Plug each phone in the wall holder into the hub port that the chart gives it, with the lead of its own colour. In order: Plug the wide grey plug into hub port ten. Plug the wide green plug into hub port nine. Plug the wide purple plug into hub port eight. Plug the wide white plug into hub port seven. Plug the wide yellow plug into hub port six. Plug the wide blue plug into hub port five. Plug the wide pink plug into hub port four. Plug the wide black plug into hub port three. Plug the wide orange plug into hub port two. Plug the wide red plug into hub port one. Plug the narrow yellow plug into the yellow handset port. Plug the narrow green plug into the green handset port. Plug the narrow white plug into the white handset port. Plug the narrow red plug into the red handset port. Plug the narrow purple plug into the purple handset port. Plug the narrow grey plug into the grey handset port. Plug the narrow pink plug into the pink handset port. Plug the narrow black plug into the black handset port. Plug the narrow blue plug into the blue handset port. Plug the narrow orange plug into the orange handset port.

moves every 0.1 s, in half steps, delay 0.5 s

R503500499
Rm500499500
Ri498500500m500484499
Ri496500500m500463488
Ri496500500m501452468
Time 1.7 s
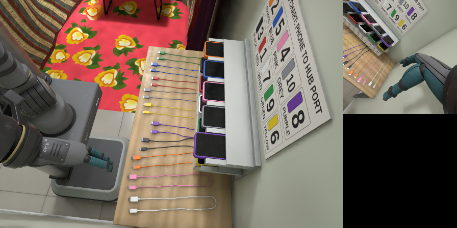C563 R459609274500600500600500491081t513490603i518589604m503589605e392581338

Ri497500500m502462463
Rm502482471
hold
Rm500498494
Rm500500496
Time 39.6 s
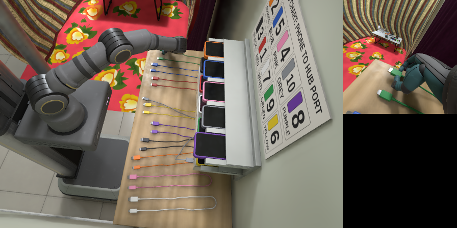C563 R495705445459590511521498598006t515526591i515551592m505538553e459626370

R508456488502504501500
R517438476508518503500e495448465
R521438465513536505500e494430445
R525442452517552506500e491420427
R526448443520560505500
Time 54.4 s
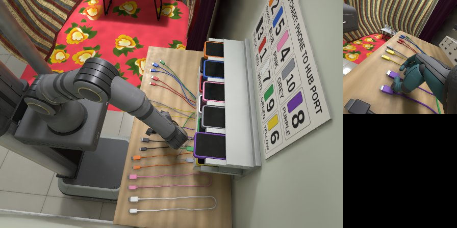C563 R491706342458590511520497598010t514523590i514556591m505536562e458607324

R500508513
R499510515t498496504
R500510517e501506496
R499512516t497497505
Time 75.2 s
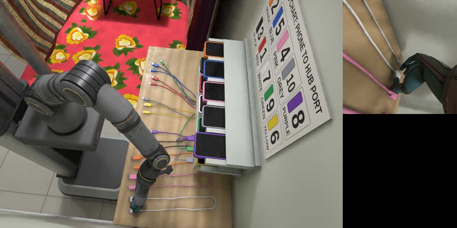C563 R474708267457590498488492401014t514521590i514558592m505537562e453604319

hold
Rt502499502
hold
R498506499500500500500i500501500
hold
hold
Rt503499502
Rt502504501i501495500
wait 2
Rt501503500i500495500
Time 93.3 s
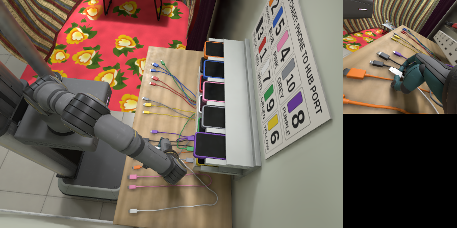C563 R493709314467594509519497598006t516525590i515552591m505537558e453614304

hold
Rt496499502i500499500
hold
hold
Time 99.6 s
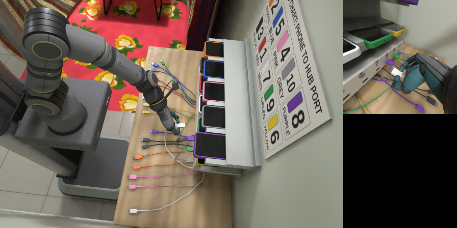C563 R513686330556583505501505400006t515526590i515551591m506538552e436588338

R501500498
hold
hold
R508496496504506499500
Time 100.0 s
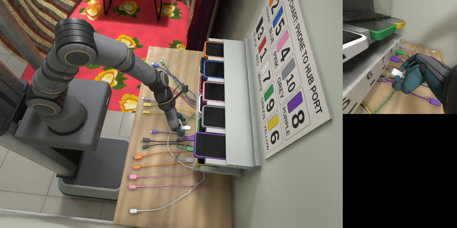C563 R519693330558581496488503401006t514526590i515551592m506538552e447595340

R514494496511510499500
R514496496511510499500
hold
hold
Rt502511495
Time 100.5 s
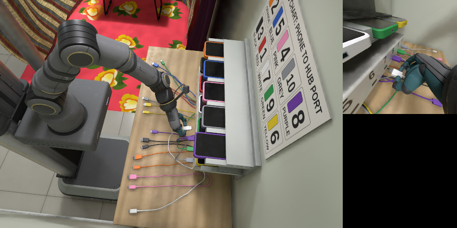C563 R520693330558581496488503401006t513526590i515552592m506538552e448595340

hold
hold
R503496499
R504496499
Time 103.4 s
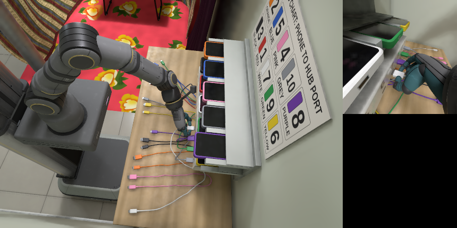C563 R525691330558581497483508402005t512527590i515552592m506538552e449596339

R513504500t507520489i505480486
hold
R513502498
hold
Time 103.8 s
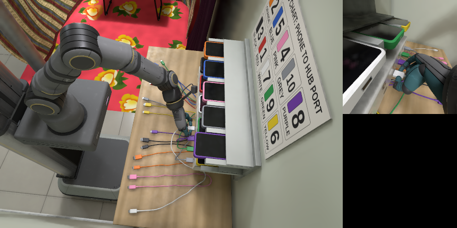C563 R525691330558581497483508402005t512527590i515552592m506538552e449596339

R515502499
hold
Rt505520489i504480487
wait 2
R509500499t503510495i502489494
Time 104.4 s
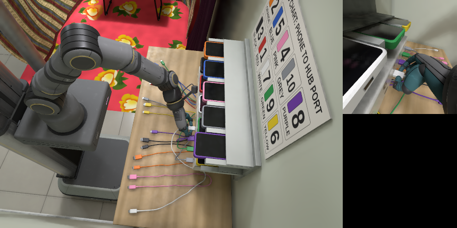C563 R526691330558581497483508402005t512527590i515552592m506538552e450597339

R504500501t501500500i499500500
R502498501t500499500i499501500
R502496501t500498500i499502500
R500494500500500500500t501497501i500502500
R496488499t501496500i500503499
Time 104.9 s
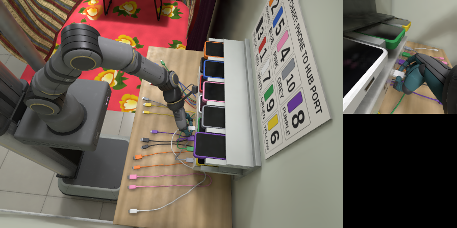C563 R526691330558581497483508402005t511527590i515552592m506538552e450597339

R492482499t501496500i499505499m500499504
R483478500t502497500m500500505
R468470508498496499500i500502500m500500506
R457466515496488499500m500500505
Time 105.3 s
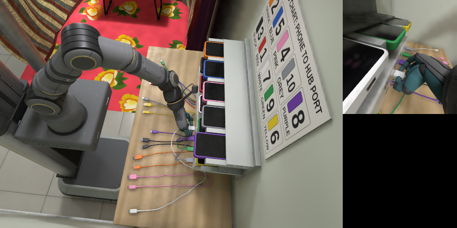C563 R526690330559581497483508402007t511526590i515553592m506538552e449596339

R465470522492468497500m500500505
R483482524487450494500
R502494524484436490500
R511502525485430488500t501500500
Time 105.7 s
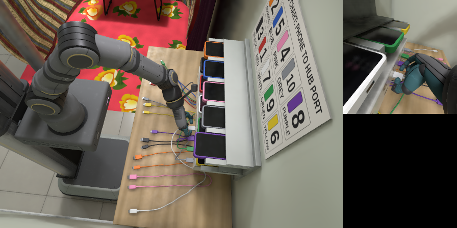C563 R525688330559581497483508402013t512521590i514558592m506537555e447595339

R511504523485430488500
R505504521487432489500
R502504518489436488500
R499504516491438489500
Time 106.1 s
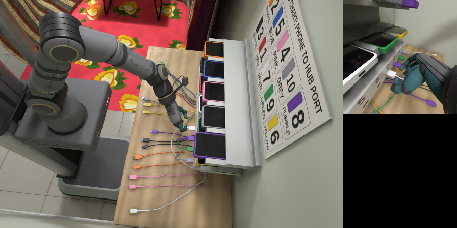C563 R520683334560580502498505400014t513521590i514558592m506537561e440590339

R495502513493440489500
R493502514493442489500
R491502514495442490500
R489502513496442488500
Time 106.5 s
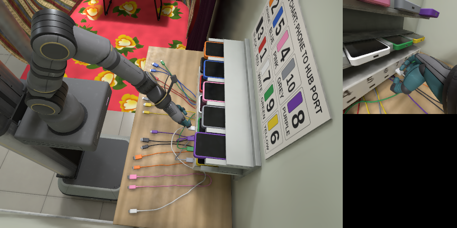C563 R522683338561577519536494407014t514521590i514558592m506537562e437588339

R487500513498440489500
R485500512498438489500
R485498514499436491500
R483500513499434491500
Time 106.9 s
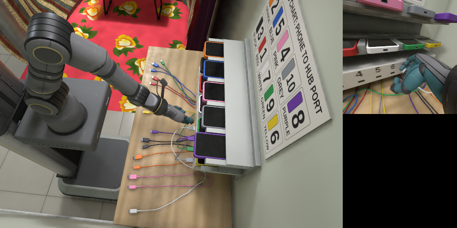C563 R521684341556575535565487425014t514521590i514558592m506537562e436588335

R480498514498432493500
R478498514500430494500
R476498515499426496500
R473498516497424497500
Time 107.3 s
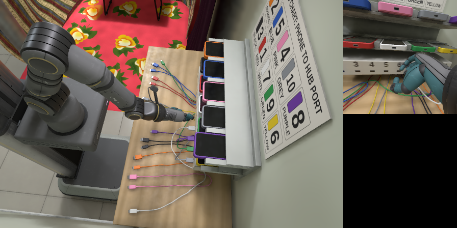C563 R519684344546573551585480451014t514521590i514558592m506537562e437589328

R470498519494422500500
R469498521493422502500
R467500522490424503500
R467502522488424504500
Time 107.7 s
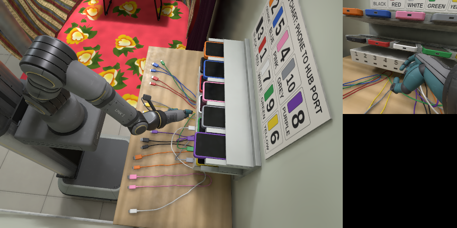C563 R515684347528572564596476485014t514521590i514558592m506537562e438591321

R462504523484424503500
R461504527482426502500
R457508527480426502500
R454512531477428500500e523514525
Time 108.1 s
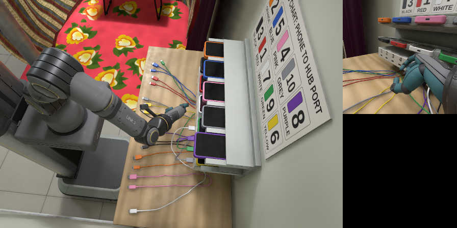C563 R509684351499573568593475528014t514521590i514558592m506537562e442594317

R449522531475428498500
R447534532474430495500
R442554533479440495500
R443570529482454496500
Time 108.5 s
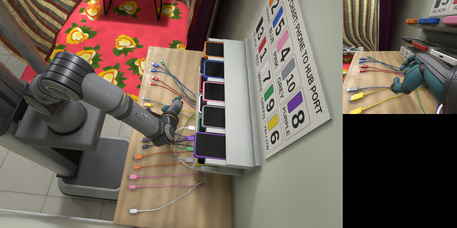C563 R503684354471578555573481566014t514521590i514558592m506537562e447598319

R454574522491472497500
R472566514
R485544506498496499500
hold
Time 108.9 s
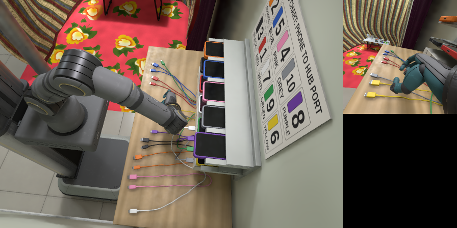C563 R494688359454584528540491591014t514521590i514558592m506537562e450599323

R498508499
hold
R500500500
hold
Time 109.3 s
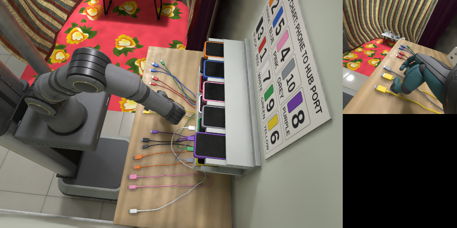C563 R486699363451586512520498598014t514521590i514558592m506537562e455603327

hold
R489504507t500501500i500499499
R479510512500498500500t500505499i500495498m500499499
R476520515t500501500i500499500m500499500
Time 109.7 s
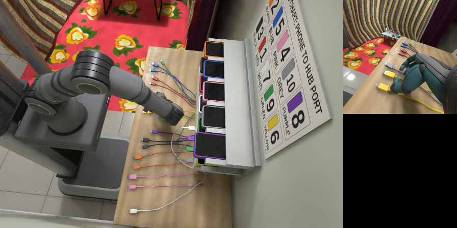C563 R485703363451586511520498598014t514521590i514558592m506537562e456604327

R482526511t500505499i501495499m500500499
R489528507t500500501i500500501m500500501
R495522502t500501500i500498500
R497514501t500499501i499502501
hold
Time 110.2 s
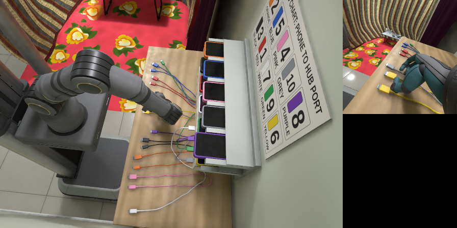C563 R483704364451586511519498598011t514523590i515556590m506537562e456604327

hold
Rt500499500
hold
hold
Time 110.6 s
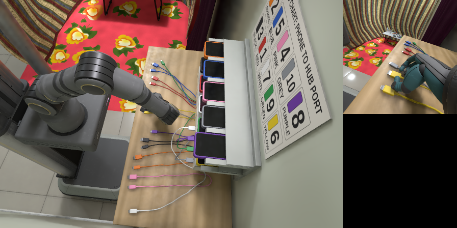C563 R481708366451586511519498598008t514524590i515554591m506536562e457606327

R501498498t500505500i501495500
hold
Rt500504500
Rt500499500i500499500
R503504499t500500499i500498499m500500499
R507510498i500497499m500500497e508512490
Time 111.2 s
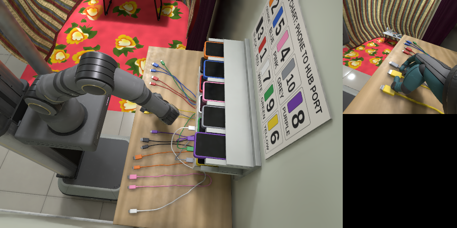C563 R481708366451586511519499598010t515524590i514556592m506536562e457606327

R507512498t500502499e510512491
Ri500497499m500500497
R503510497m500500497
hold
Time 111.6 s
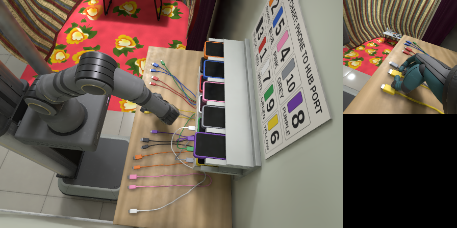C563 R482708366451586511519499598006t515526591i515552592m506536562e457606327

R501508498m500500498
hold
hold
hold
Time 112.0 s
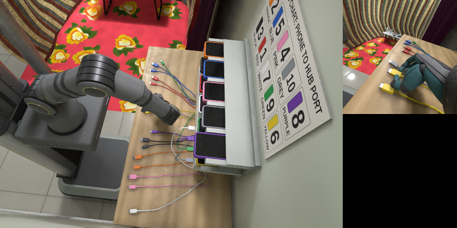C563 R482709366451586511519499598006t518526590i515551591m506537559e458607326

Rt497500500i500500499m500500502
Rt497499501i500503500m500500505
R501506498t496498501i499504500
Rm499500504
Rt495498501i500502501
Rt494498500i500501500
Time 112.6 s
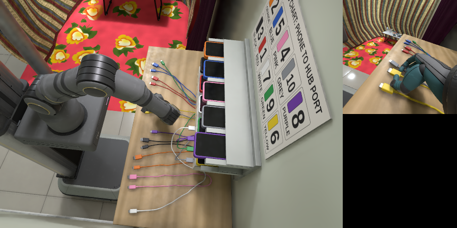C563 R482709366451586510519499598006t518526590i515551591m506537557e458607327

Rt494498500
R501508498t493498501
Rt493499501
Rt492499501
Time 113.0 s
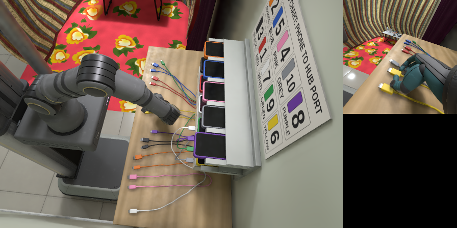C563 R483709366451586510519499598009t518525590i514555591m505536562e458607327

Ri500499500
Rt491499500
hold
Rt491499500
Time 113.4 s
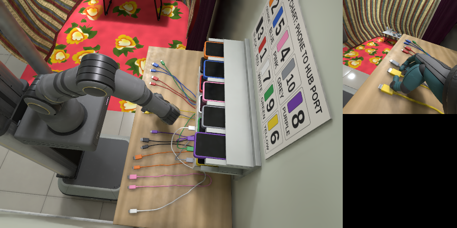C563 R482709366451586510519500598010t517523590i515556591m505536562e458607327

Rt491500500
R501508496t494502500i500498500
R501504496t497504500i500495500
R501498496t498504500
R492498497t498504500i500495500
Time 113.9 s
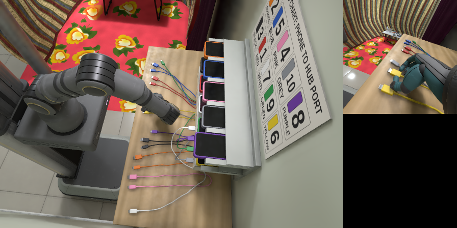C563 R482709366451586510519500598010t517523591i515555591m505536562e458607327

R484498499t498500499i500499499
R477500500t499502498i501497498m500500498
R473500499i501496498m501500497
R471502498t500503499
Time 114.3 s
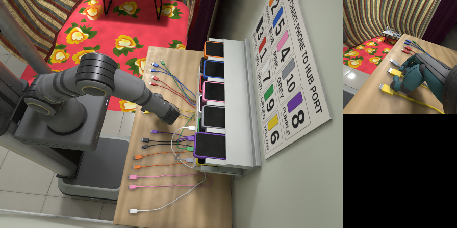C563 R482709366451587510519500598008t516524591i515554591m505536562e458606327

R471502498i500497499m500500497
R473502499t500502499i500498499
R473502499m500500498
R479506499
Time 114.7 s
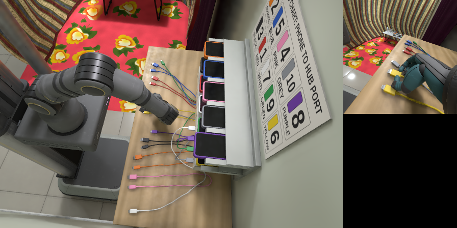C563 R480708366451587510519499598006t515525590i515552592m505536562e457605326

R487508500t500503499i500497499m500501499
R496510499m500501499
R498512499
Rm500500499
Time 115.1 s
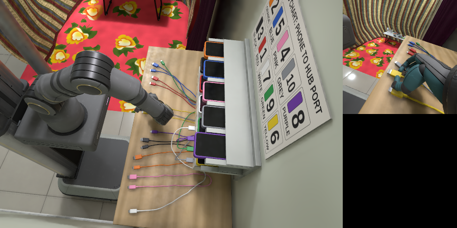C563 R476708366451586511519499598006t515525590i515551591m505536558e456604326

hold
hold
hold
Rt499501500i500498500
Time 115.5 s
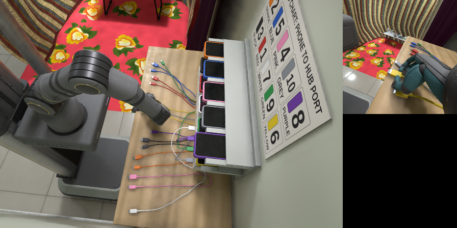C563 R474708366451586511519498598006t515526590i515551591m505537557e455603326

R496508499t499500500i500501500
Rt500499500
Rt500498500i500502500
hold
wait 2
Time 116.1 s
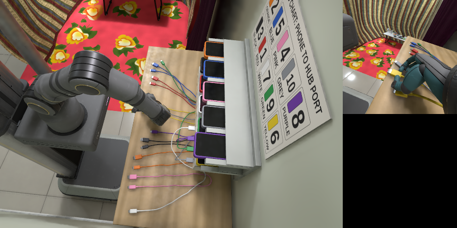C563 R474709366451586512519498598006t515526590i515551591m505537556e455603326

Ri499502501
Rt499499500
R497508501i499503502
hold
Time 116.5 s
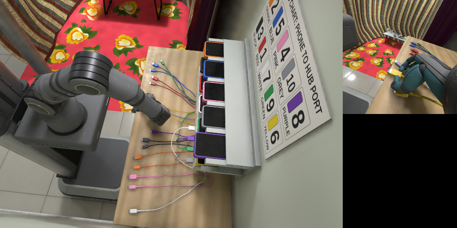C563 R474709366451586512519498598008t516524589i515552590m505537556e455603326

hold
Rt499504501i500498502m500500507
Ri500497501
Rt499502501i500501501
R496506499t499502499i500498499m500500501
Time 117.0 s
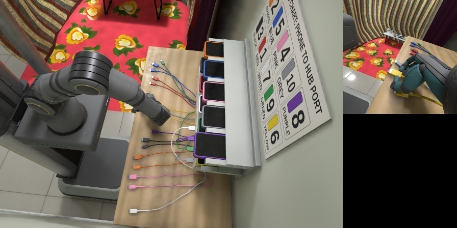C563 R474709366451586512519498598008t516524589i515552590m505537556e455603326

R496502499t500507497i501494497m500500497
R496496501t501510495i502491496
R496488501
R498480499t501511495i502489495m500500497
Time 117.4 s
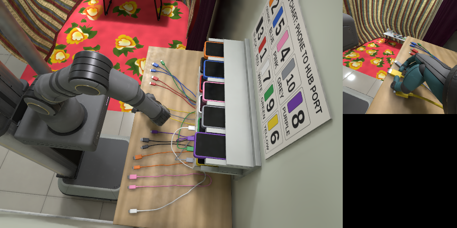C563 R474709366451586512519497598007t516525590i515551591m505536561e455603326

R501474498t500508497i500492497
R501474498t500504498i500495498m500500497
R500478500m500500497
R500486500
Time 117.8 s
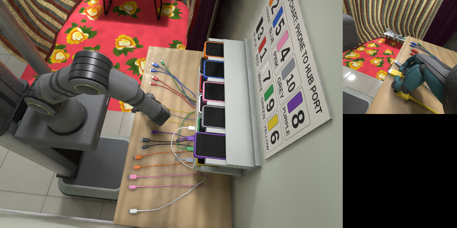C563 R474709366451586512519498598006t515526590i515551591m505537560e455603326

Rm500500498
hold
Rm500501498
hold
